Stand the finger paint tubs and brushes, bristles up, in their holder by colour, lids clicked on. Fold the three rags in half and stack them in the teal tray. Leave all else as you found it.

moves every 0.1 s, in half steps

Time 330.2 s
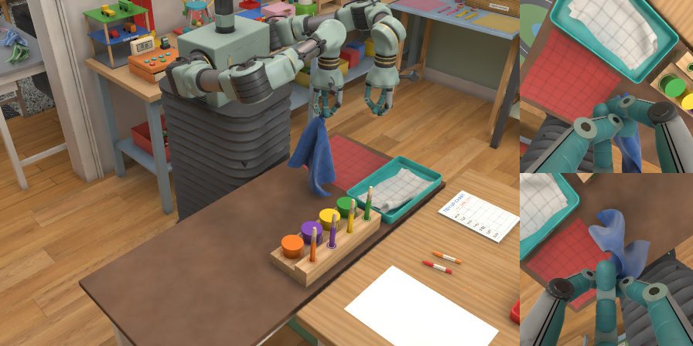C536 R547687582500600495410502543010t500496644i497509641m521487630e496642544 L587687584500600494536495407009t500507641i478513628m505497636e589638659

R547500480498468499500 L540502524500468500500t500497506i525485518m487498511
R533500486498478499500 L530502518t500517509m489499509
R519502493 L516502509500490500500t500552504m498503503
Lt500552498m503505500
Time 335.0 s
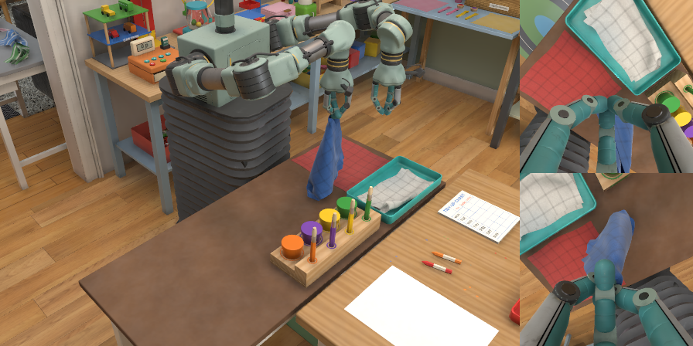C536 R554687579502600494404503527014t500503641i484501632m522486628e498640546 L593687588502600495551495414000t500509647i506498647m493497648e591640662

Li495503497m506504496
hold
Lt500496498
R506496500 L503502505497496500500t500504500i504498500m498499499
R507490498502502501500 L504502511496490502500t500519500i518490501m483490500
R507484498 L504502520493484502500t500526500i527484500m474485500
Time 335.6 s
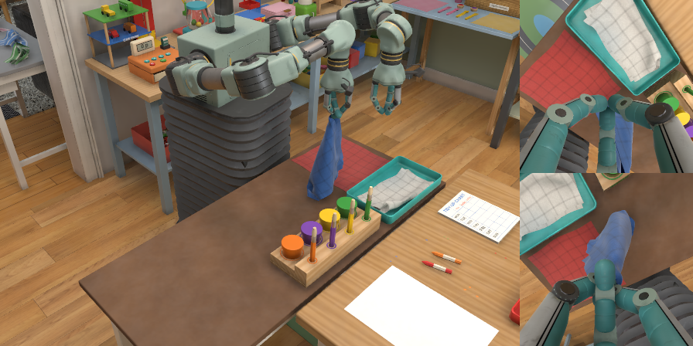C536 R554687579502600494404503527014t500503641i484501632m522486628e498640546 L593687589502600493553494415009t500515647i510495647m490495647e591640663

R510480498502504501500 L505502528490478502500t500524500i524486500m476486500
R511474496503506500500 L504502532489474504500t500513499
R513472498503506500500 L504502535486472504500
R512470495504506501500 L504502535486470504500
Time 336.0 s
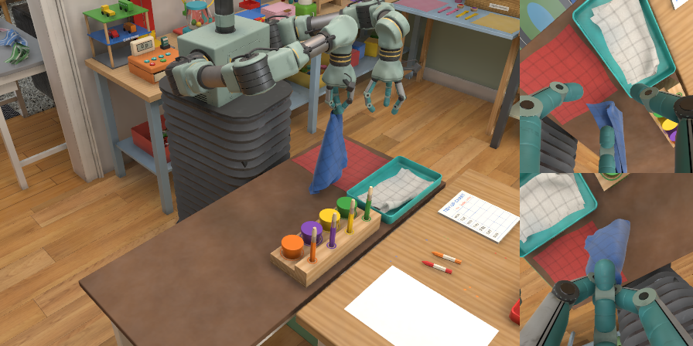C536 R555682578501600496405502530014t500503641i484501632m522486628e498637547 L594687594502599487564489424059t500538647i533482647m467482647e595642671

R512470495503506503500 L504502535486470504500m500499500
R512470495503506503500 L505502536486470504500i499499500
R512470495503506500500 L505502536486470504500
R512470495503506500500 L505502536486470504500
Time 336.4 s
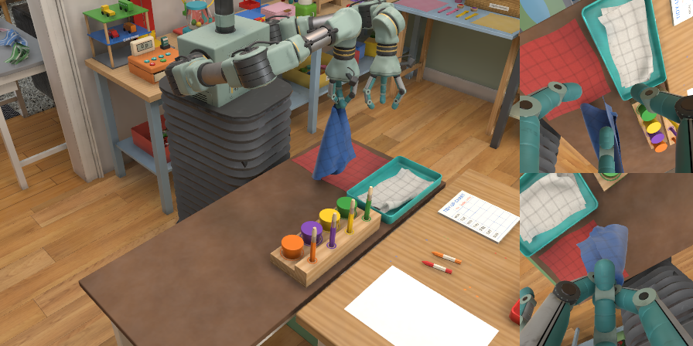C536 R557677578500600498406501534014t500503641i484501632m522485628e498634549 L594687600503598479577485438061t500538646i533481647m467481647e598646681

R512470495503506500500 L504502535486470504500
R512472495502508501500 L502502531488470505500
R515474495502508501500 L499502528486470507500
R517476493502506501500 L494504519486472507500
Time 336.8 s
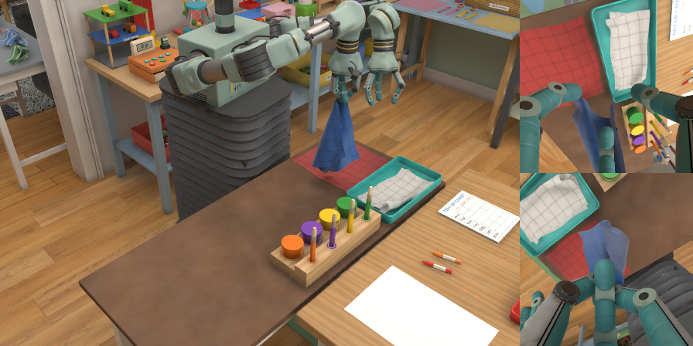C536 R558672577500600499407500538014t500503641i484501632m522486628e498631551 L594687605505596472587482454060t500538646i533481647m467481647e600649689

R521480491503506500500 L489506512483472507500
R522486490502506501500 L482508503482474508500
R526488488500508500500 L476508495481474510500
R526490488500508500500 L472510489482474511500
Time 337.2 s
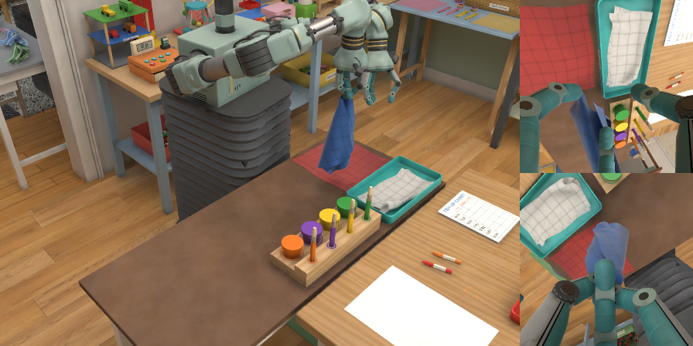C536 R561669575500600500409499541014t500503641i484501632m522486628e500629554 L591688606506593463594482471060t500538646i533481647m467481647e601654694

R528490490498508499500 L472510486482474511500
R526492488500508500500 L472510486481474510500
R527492487500508500500 L471510488480476511500
R527492487500508500500 L471510488480476511500
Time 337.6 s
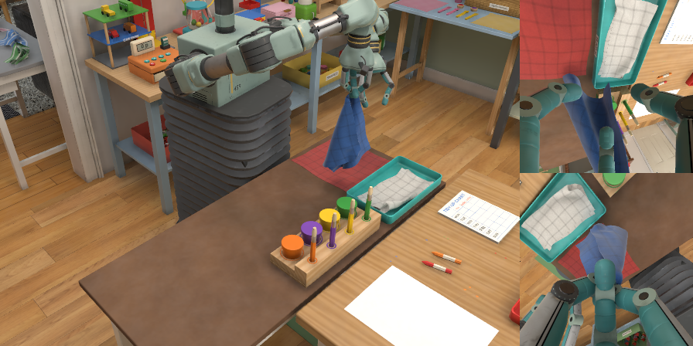C536 R565667573500600500411500546014t500503641i484501632m522486628e502628557 L585689603507589454598486488060t500538646i533481647m467481647e602659695

R528492490500508500500 L471510488481476513500
R528492490500508500500 L471510485481474510500
R527492487500508500500 L471510485481474510500
R526490488498508499500 L472510486481476510500
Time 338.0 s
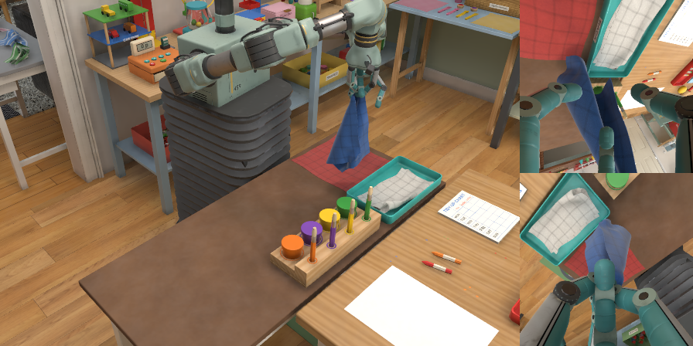C536 R568666572500600500413500549014t500503641i484501632m522485628e505627561 L581690601509584447600491502060t500538646i533481647m467481647e603664695

R526492488498506499500 L475508489482478511500
R523492491499506502500 L478508492485482508500
R521494491 L481506491488484508500
R518496495500504500500 L485506493490488505500
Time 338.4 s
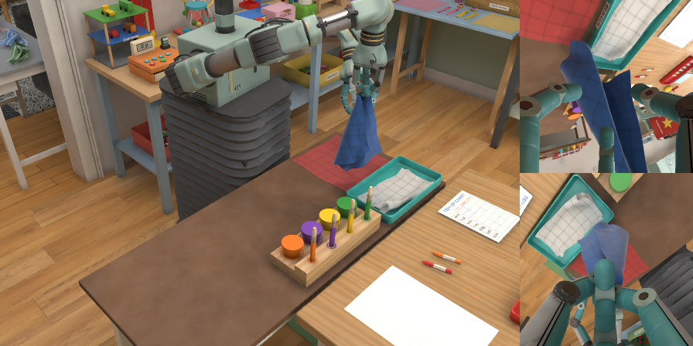C536 R572664570500600500415500553014t500504641i484501632m522485628e508626566 L575691599512578439599497516060t500538646i533481647m467481647e603668693

R514498496 L491506495493490505500
R511500496500502500500
hold
L503502500499500502500
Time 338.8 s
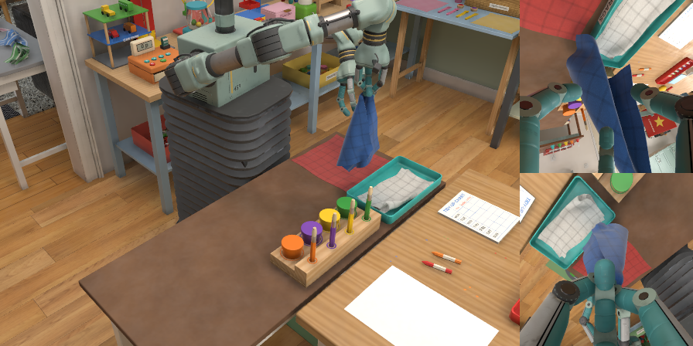C536 R573664569500600500416500554014t500503641i484501632m522485628e509626568 L574692598514577437598500521060t500538646i533481647m467481647e603669692

hold
hold
hold
hold
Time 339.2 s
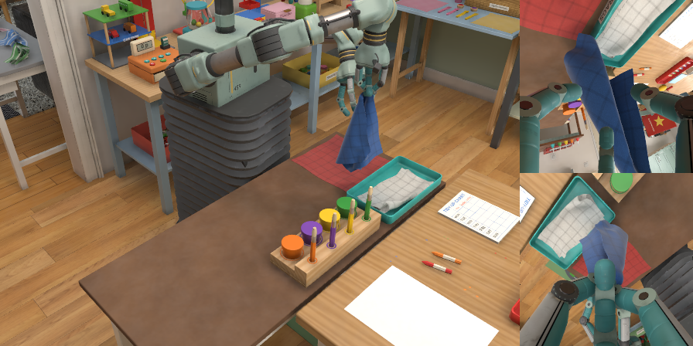C536 R573664569500600500416500554014t500503641i484501632m522486628e509626568 L574692598513576437598500521060t500538646i533481647m467481647e603669692

R506500500
hold
hold
R506500500
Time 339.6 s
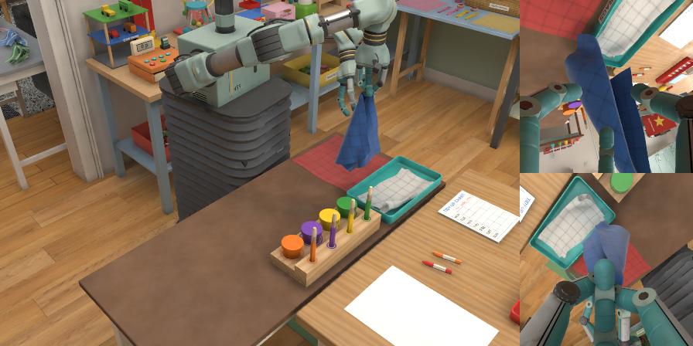C536 R573664569500600500416500554015t500504641i484501632m522485628e509626568 L574692598513576437598500521060t500538646i533481647m467481647e603669692

hold
hold
hold
hold
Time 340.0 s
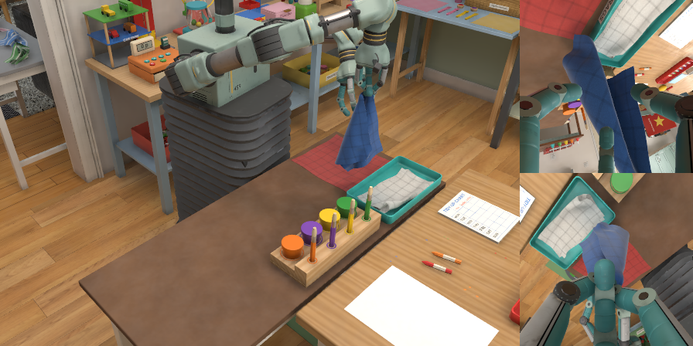C536 R573664569500600500416500554015t500504641i484501632m522485628e509626568 L574692598513576437598500521060t500538646i533481647m467481647e603669692

hold
hold
hold
hold
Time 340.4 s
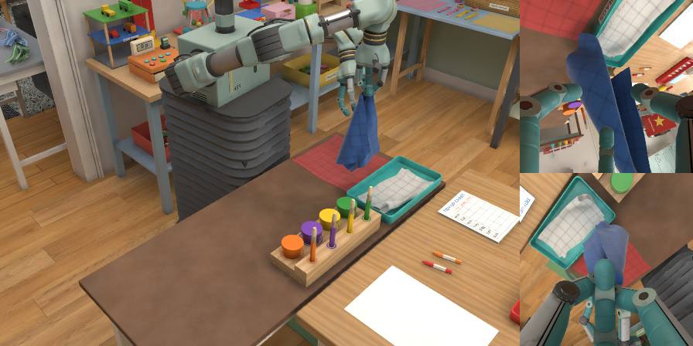C536 R573664569500600500416500554015t500504641i484501632m522485628e509626568 L574692598513576437598500521060t500538646i533481647m467481647e603669692

hold
hold
hold
hold
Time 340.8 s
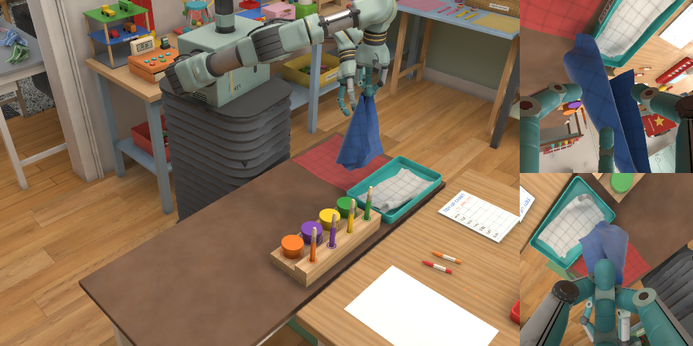C536 R573664569500600500416500554014t500503641i484501632m522485628e509626568 L574692598513576437598500521060t500538646i533481647m467481647e603669692

hold
hold
Rm498503503
hold
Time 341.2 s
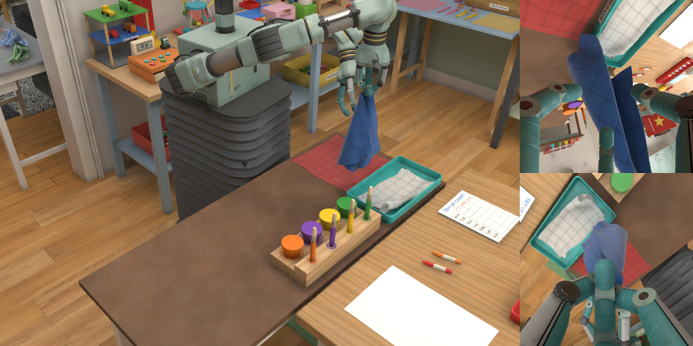C536 R573664569500600500416500554015t500504641i484501632m522485628e509626568 L574692598513576437598500521060t500538646i533481647m467481647e603669692

hold
hold
hold
hold
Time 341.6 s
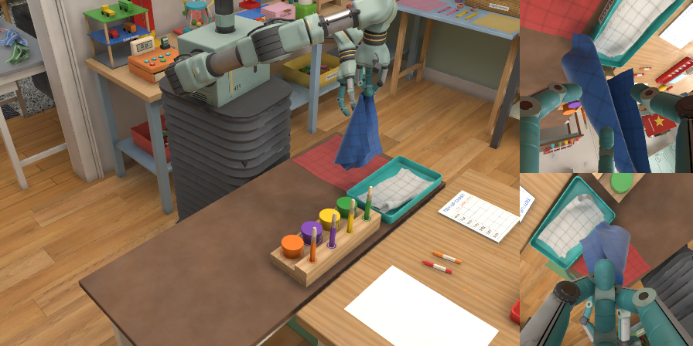C536 R573664569500600500416500554015t500504641i484501632m522485628e509626568 L574692598513576437598500521060t500538646i533481647m467481647e603669692

hold
hold
hold
hold
